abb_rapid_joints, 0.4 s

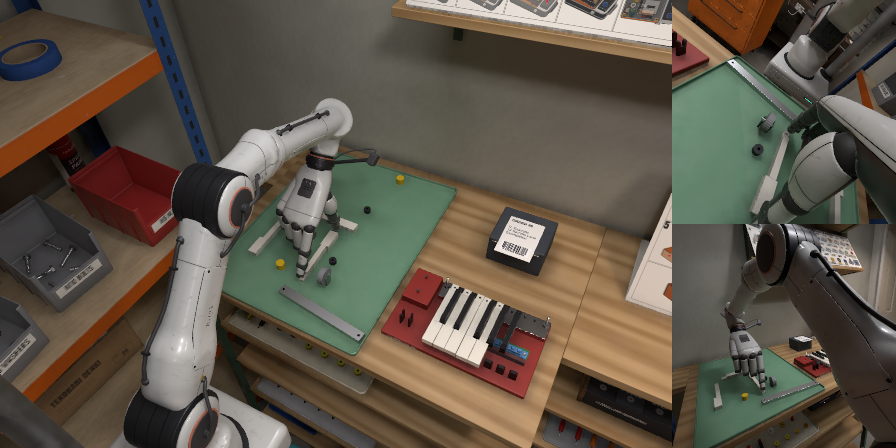R joints -4 36 76 -46 133 136, 556 29 915, -1 0 -100, -100 2 1, 99, tips 22 -15 175, 21 148 176, 9 62 106, -14 58 94, -30 56 84. Torso joints 443. Base. Camera -86 -450 1801, 58 38 -71, 47 -88 -9
MoveAbsJ [-4.2,36.1,76.5,-45.5,132.9,135.9], vmax, fine, tool0;
g_MoveTo 99.2;
Set_thumb [21.7,-15.5,175.3];
Set_index [21.3,148.2,176.3];
Set_middle [9.0,61.8,105.8];
Set_ring [-14.4,57.6,93.6];
Set_little [-30.2,55.9,84.3];
Set_torso [443.2];
Set_base [0.0,0.0,0.0];

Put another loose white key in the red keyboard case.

MoveAbsJ [-4.0,36.7,76.8,-44.6,131.4,136.7], vmax, fine, tool0;
g_MoveTo 98.2;
Set_thumb [21.2,-12.1,175.9];
Set_index [21.3,147.2,176.9];
Set_middle [9.0,61.8,105.9];
Set_little [-29.8,56.0,84.4];
Set_base [-0.1,-0.1,0.0];
